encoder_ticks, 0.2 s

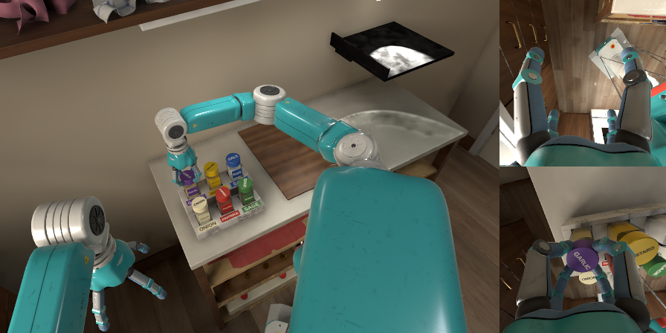R joints 73 54 -55 87 -96 99 59, 526 -271 912, 0 -1 -100, -98 21 0, 39, tips 0 -26 122, 26 0 123, 0 26 122, -27 0 122. L joints 112 50 -76 92 -64 97 -22, 444 126 1088, 0 0 -100, 0 -100 0, 126, tips 0 73 123, 73 0 123, 0 -73 123, -73 0 123. Torso joints 376. Base. Camera 136 274 1659, 21 -63 -75, -96 -27 -5
2883,2662,1418,3038,961,3175,2715,39,0,-26,122,26,0,123,0,26,122,-27,0,122,3325,2615,1180,3095,1316,3152,1796,126,0,73,123,73,0,123,0,-73,123,-73,0,123,376,0,0,2048

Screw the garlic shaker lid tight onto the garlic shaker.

2877,2657,1423,3038,952,3182,3022,24,0,-6,112,-5,2,107,0,-5,105,5,2,105,3325,2615,1180,3094,1316,3152,1795,126,0,73,123,73,0,123,0,-73,123,-73,0,123,376,0,0,2048
